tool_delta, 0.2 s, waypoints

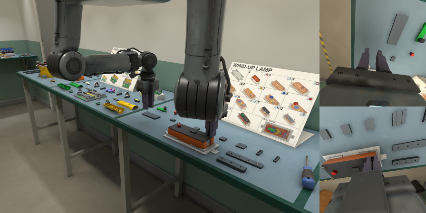R 195 386 786, 0 100 0, 71 0 -70, 8. L -51 354 999, 0 100 0, 70 0 72, 23. Base. Camera 1245, 0 34 94, 100 0 0

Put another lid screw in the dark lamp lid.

R500500502500500500510 L500500500
